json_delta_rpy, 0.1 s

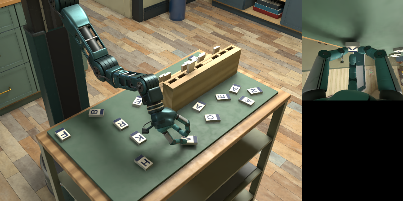R 740 95 904, 45 55 -71, -45 82 35, 17, tips 0 -22 152, 21 12 153, -3 2 144. Base. Camera 1337 -547 1776, -60 49 -63, 63 78 0

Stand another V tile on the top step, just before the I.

{"arm": {"position": {"x": 5.5, "y": 5.8, "z": 15.9}, "rotation": {"roll": 3.5, "pitch": -1.7, "yaw": -3.3}, "grip": 0.02}}
